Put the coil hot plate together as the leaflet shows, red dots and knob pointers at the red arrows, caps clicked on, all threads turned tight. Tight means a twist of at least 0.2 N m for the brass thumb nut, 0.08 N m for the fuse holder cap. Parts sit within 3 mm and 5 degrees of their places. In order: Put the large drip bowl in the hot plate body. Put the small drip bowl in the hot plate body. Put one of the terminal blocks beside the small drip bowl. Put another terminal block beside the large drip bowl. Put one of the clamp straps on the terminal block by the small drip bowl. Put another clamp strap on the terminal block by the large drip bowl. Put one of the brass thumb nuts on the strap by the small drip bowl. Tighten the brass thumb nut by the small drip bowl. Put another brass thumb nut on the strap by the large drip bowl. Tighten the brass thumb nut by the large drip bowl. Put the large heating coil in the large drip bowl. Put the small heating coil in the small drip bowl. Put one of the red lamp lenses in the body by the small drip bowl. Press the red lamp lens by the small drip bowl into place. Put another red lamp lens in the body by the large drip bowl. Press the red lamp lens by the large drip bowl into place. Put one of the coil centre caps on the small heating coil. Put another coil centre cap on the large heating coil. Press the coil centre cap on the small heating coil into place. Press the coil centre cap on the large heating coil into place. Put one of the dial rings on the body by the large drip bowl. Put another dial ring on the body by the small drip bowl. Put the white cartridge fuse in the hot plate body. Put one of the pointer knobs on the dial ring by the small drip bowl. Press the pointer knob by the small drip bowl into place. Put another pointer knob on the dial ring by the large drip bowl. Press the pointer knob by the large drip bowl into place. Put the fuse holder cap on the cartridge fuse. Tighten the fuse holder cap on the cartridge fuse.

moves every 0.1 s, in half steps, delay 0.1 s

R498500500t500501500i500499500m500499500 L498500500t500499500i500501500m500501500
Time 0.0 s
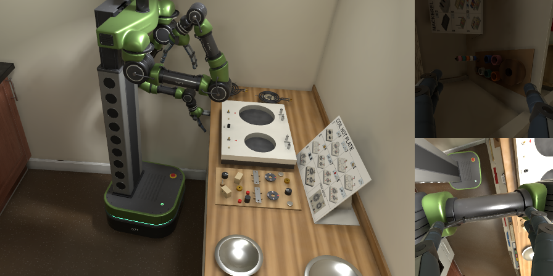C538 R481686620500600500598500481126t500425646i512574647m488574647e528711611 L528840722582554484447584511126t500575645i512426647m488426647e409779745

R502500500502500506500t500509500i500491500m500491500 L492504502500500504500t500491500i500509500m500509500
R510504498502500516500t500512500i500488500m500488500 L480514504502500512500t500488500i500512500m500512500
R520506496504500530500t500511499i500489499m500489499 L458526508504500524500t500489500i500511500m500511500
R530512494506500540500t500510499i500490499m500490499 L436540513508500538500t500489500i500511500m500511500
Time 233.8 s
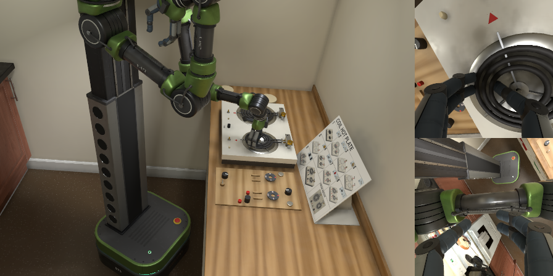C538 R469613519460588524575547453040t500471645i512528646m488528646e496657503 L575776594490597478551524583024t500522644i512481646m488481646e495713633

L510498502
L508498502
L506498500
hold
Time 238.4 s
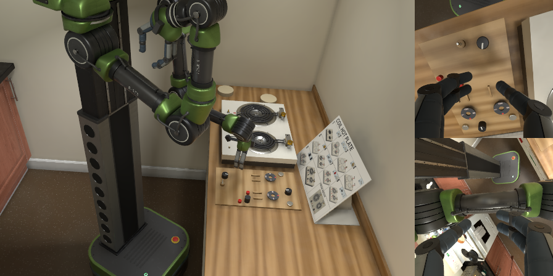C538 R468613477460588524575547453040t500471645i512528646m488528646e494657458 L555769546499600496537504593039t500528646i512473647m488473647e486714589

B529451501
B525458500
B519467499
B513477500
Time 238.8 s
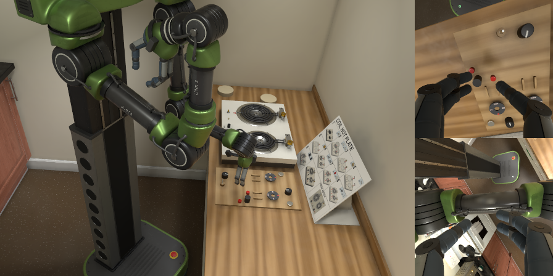C538 R467613454460588524575547453040t500471645i512528646m488528646e494657437 L554769523499600496537504593039t500528646i512473647m488473647e485714568

B507488500
hold
hold
hold
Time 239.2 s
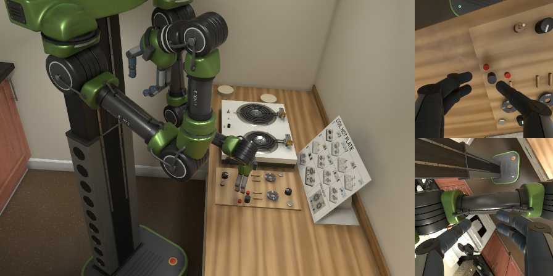C538 R467613449460588524575547453040t500471645i512528646m488528646e494657434 L554769519499600496537504593039t500528646i512473647m488473647e485714565

hold
hold
hold
hold
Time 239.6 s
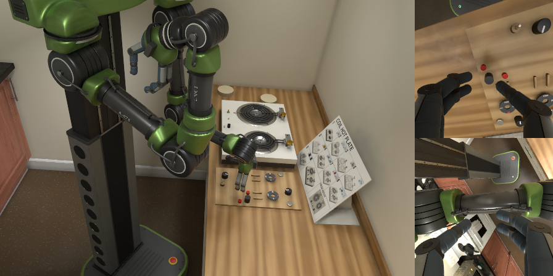C538 R467613450460588524575547453040t500471645i512528646m488528646e494657434 L554769519499600496537504593039t500528646i512473647m488473647e485714565

hold
hold
hold
hold
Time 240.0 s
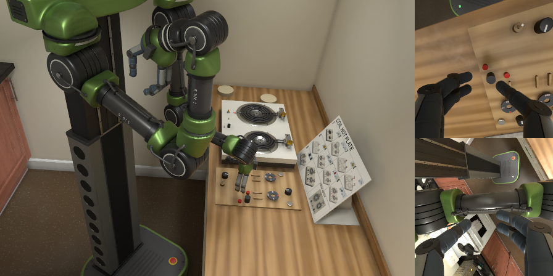C538 R467613450460588524575547453040t500471645i512528646m488528646e494657434 L554769519499600496537504593039t500528646i512473647m488473647e485714565

hold
hold
L498514500t500495500i500505500m500505500
L498530500
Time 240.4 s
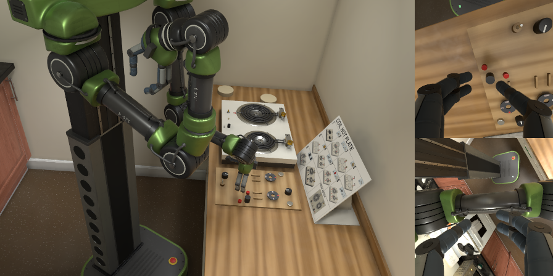C538 R467613450460588524575547453040t500471645i512528646m488528646e494657434 L554769519499600496537504593038t500528646i512473647m488473647e485714565

L498550502500498500500t500495500i500505500m500505500
L498562502502498500500t500495500i500505500m500505500
L498560502t500498500i500501500m500502500
L498548500500498500500t500491497i500507498m500507498
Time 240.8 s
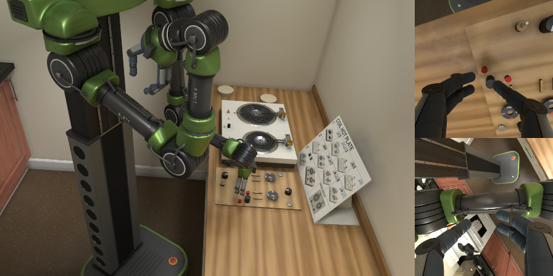C538 R467613450460588524575547453040t500471645i512528646m488528646e494657434 L554776519499600496537504593027t500522646i512479647m488479647e485714564

L498528498500498500500t500496499i500502499m500503499
Lt500490497i500508498m500508498
Lt500499500i500501500m500501500
L498500502t500504501i500498501m500498501
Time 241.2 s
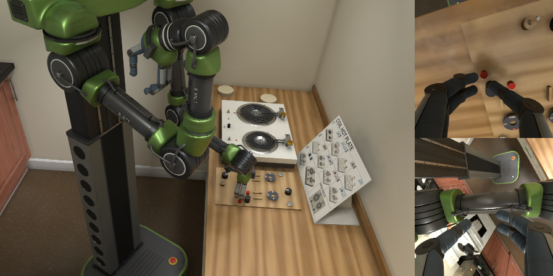C538 R467613450460588524575547453040t500471645i512528646m488528646e494657434 L554782519499600497536503593015t500515644i512483645m488484645e486714564

Lt500506502
Li500498501
hold
hold
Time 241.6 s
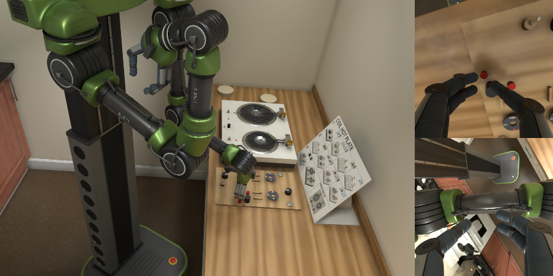C538 R467613450460588524575547453040t500471645i512528646m488528646e494657434 L554782519499600497536503593020t500519645i512482646m488482646e486714564

L500500502
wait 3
L498512502
L498526502
L498536504
L498540504
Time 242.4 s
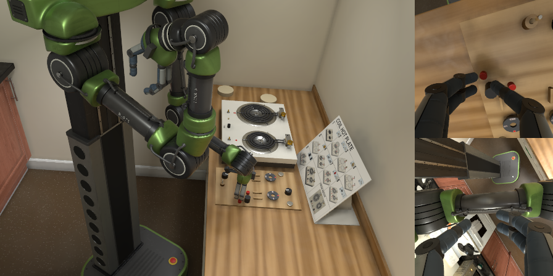C538 R467613450460588524575547453040t500471645i512528646m488528646e494657434 L554784519499600497536503593020t500519645i512482646m488482646e486714563

L498534502
L498528502
hold
L498510502
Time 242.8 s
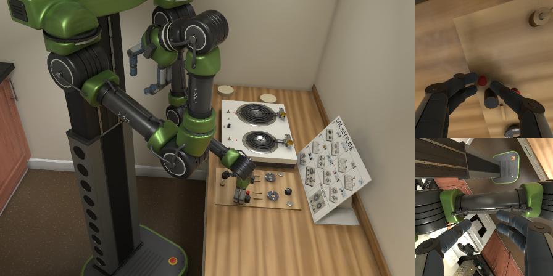C538 R467613450460588524575547453040t500471645i512528646m488528646e494657434 L554790519499600497536503593020t500519645i512482646m488482646e487714563

hold
hold
hold
hold
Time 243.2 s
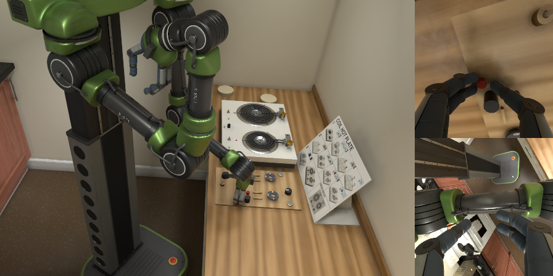C538 R467613450460588524575547453040t500471645i512528646m488528646e494657434 L554791519499600497536503593020t500519645i512482646m488482646e487714563

Lt500496500i500504500m500504500
hold
Lt500496500i500504500m500505500
Lt500496500i500504500m500505500
Lt500496500i500504500m500505500
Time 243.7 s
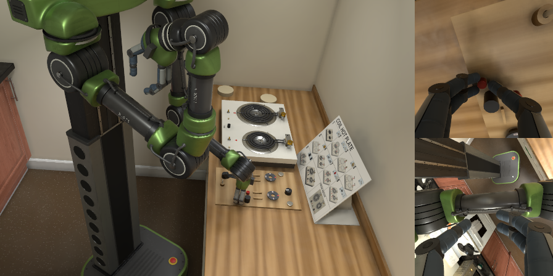C538 R467613450460588524575547453040t500471645i512528646m488528646e494657434 L554791519499600497536503593012t500515645i512486646m488487646e487714563

Lt500496500i500504500m500505500
Lt500499500i500501500m500501500
Lt500497499i500502499m500502499
Lt500493497i500505498m500505498
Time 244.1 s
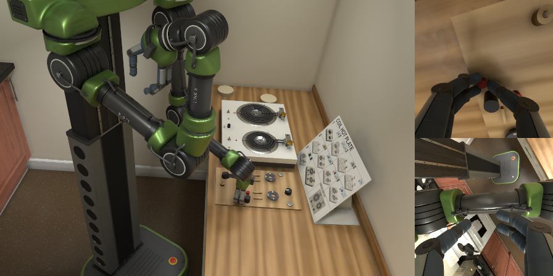C538 R467613450460588524575547453040t500471645i512528646m488528646e494657434 L554791519499600497536503593008t500513646i512488647m488489647e487714563

Lt500492496i500506497m500507497
L500496500m500506497
L500492500t500492497i500507498m500507497
L502476504498494500500
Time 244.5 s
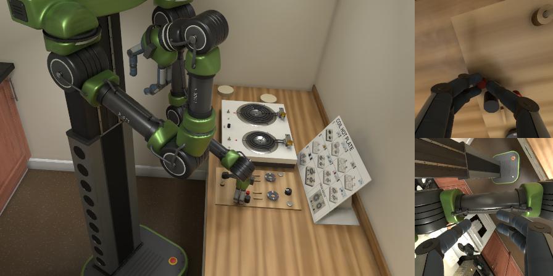C538 R467613450460588524575547453040t500471645i512528646m488528646e494657434 L554791519499600497536503593006t500511645i512489646m488490646e487714563

L508450510498484500500
L522430526494460496500
L540426546484430486500
L551436566472404478500
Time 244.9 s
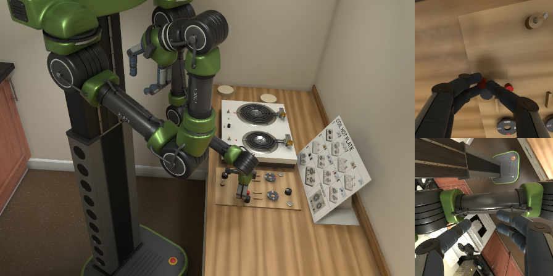C538 R467613450460588524575547453040t500471645i512528646m488528646e494657434 L557782522502600494519506598005t500511645i512489647m488490646e487714564

L553452578460388468500
L545466582454382466500
L535476584452378468500
L525482582452374474500
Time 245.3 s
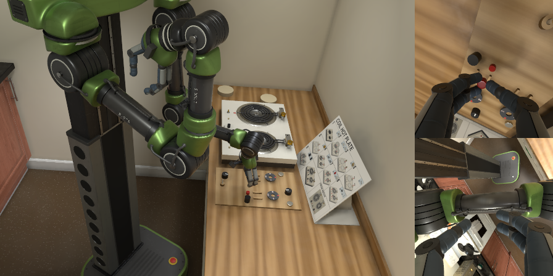C538 R467613450460588524575547453040t500471645i512528646m488528646e494657434 L565776532524595480469526591005t500511645i512489647m488490646e483715569

L517486578452372482500
L511488576454370490500
L505488576454368496500
L499488578456368504500
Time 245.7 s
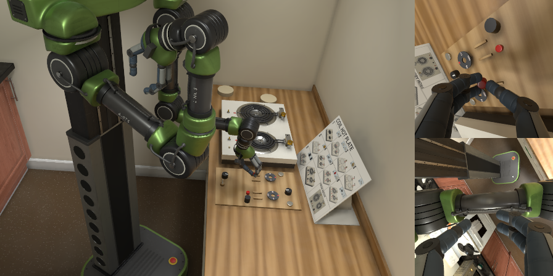C538 R467613450460588524575547453040t500471645i512528646m488528646e494657434 L569773546549586483421551533005t500511645i512489647m488490646e472715573

L491490580456368512500
L485488582458370520500
L479488584460370526500
L471486590462372532500
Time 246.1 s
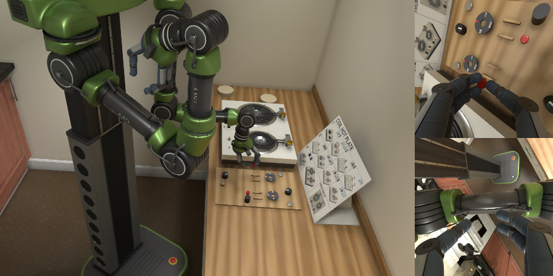C538 R467613450460588524575547453040t500471645i512528646m488528646e494657434 L567772557549587497417546469005t500511645i512489647m488490646e469714573

L461484596464372538500
L447484602468374544500
L433482609472376548500
L423486607476384548500
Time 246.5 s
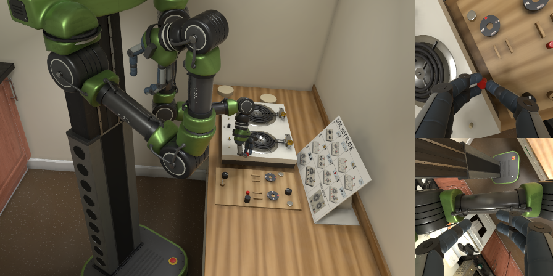C538 R467613450460588524575547453040t500471645i512528646m488528646e494657434 L561770573527596507453520414005t500511645i512489647m488490646e468714571

L419490597482396542500
L425500577488416530500
L442510553494440518500
L462516530498464508500t500493498i500507497
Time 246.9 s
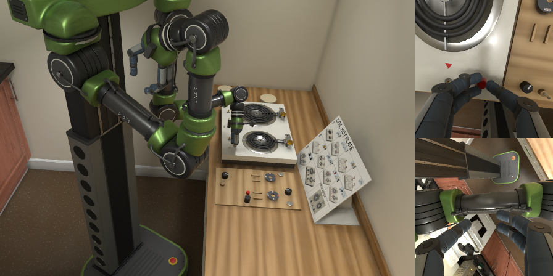C538 R467613450460588524575547453040t500471645i512528646m488528646e494657434 L548769588502600505503505400005t500511645i512489647m488490646e468714568

L480512516500482504500
hold
hold
hold
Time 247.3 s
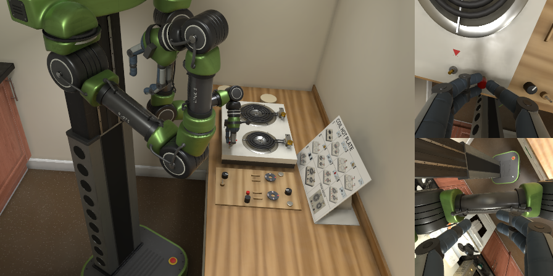C538 R467613450460588524575547453040t500471645i512528646m488528646e494657434 L545771590499600504515504401006t500512645i512489646m488490646e466714566

hold
L496506498500498498500
L494510496
L494514496
L494514496
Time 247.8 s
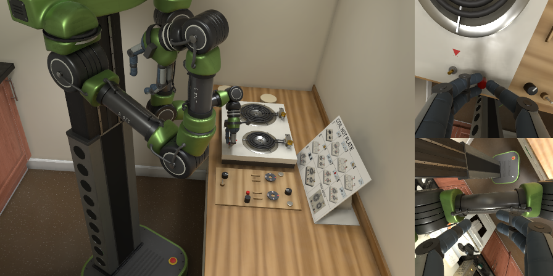C538 R467613450460588524575547453040t500471645i512528646m488528646e494657434 L545772590500600504516504401006t500512645i512489646m488490646e465714565

L496512498
L496510500
L498510500
L498510500
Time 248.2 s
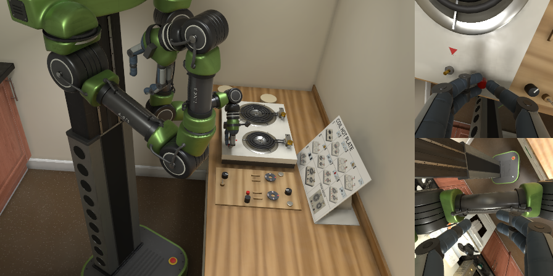C538 R467613450460588524575547453040t500471645i512528646m488528646e494657434 L544774590500600504516504401006t500512645i512489646m488490646e465714565

L498508500
hold
L498502502
hold
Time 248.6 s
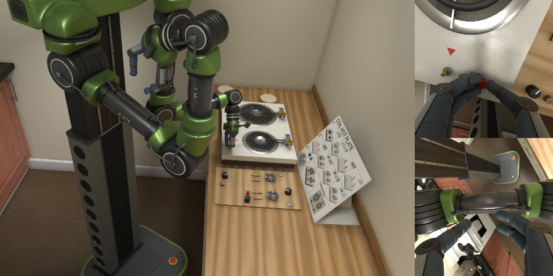C538 R467613450460588524575547453040t500471645i512528646m488528646e494657434 L544775590500600504516504401006t500512645i512489646m488490646e465714565

hold
L498500500
hold
hold
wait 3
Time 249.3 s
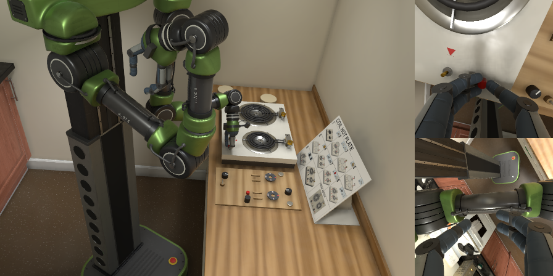C538 R467613450460588524575547453040t500471645i512528646m488528646e494657434 L544776590500600504516504401005t500512645i512489646m488490646e465714565

hold
Lt500496498i500503498m500503499
Lt500501500i500501500m500501500
Lt500502500i500499500m500498500
Lt500503500i500497500m500497500
Lt500503500i500496500m500496500
hold
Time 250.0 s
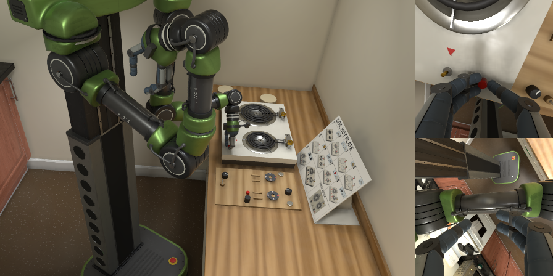C538 R467613450460588524575547453040t500471645i512528646m488528646e494657434 L544776590500600504516504401010t500514645i512487646m488488646e465714565

L498500500
Lt500501500
L496496500m500499500
L496488500
L496480504
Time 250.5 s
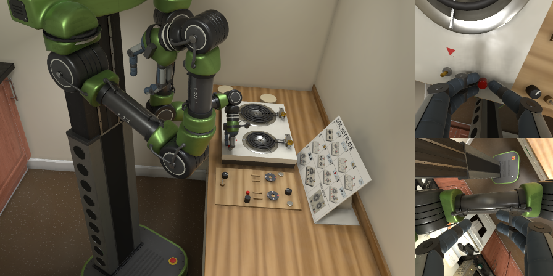C538 R467613450460588524575547453040t500471645i512528646m488528646e494657434 L544776589500600504516504401015t500516645i512484647m488485647e465714565

L496474510502500500500
L496476520
L494486528
L494502528
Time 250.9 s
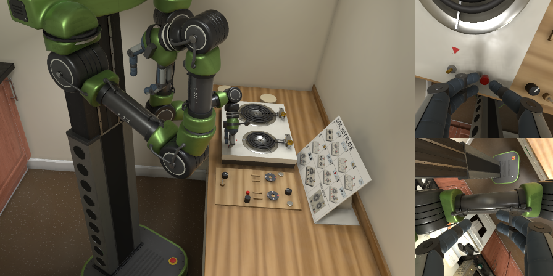C538 R467613450460588524575547453040t500471645i512528646m488528646e494657434 L544772591500600505516505401016t500517645i512484647m488485647e465714565

L494516518
L496526508
L496530502
L496534500t500501501
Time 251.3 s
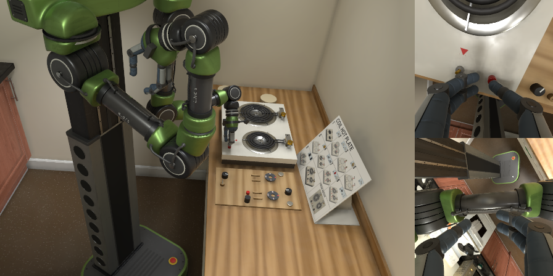C538 R467613450460588524575547453040t500471645i512528646m488528646e494657434 L544773593500600505515504401015t500516644i512484647m488485647e466714565

L496536502
L496534504t500504503
hold
Lt500507505
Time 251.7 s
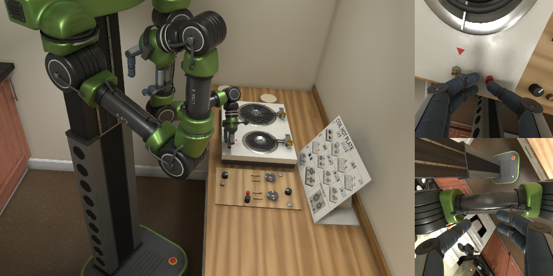C538 R466613449460588524575547453040t500471645i512528646m488528646e494657434 L544774592501600504515504401011t500513642i512484647m488485647e467714565

Lt500508505
Lt500509506
Lt500510506
Lt500511507
L496522510t500512507
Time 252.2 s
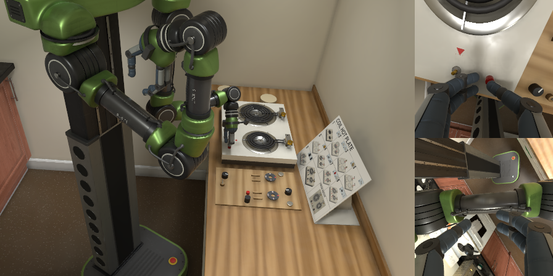C538 R466613449460588524575547453040t500471645i512528646m488528646e494658434 L544773593501600504515503401012t500513643i512484647m488485647e467714565

L496512510
L498502510t500513506
L498492506
L504482488504502502500t500511503
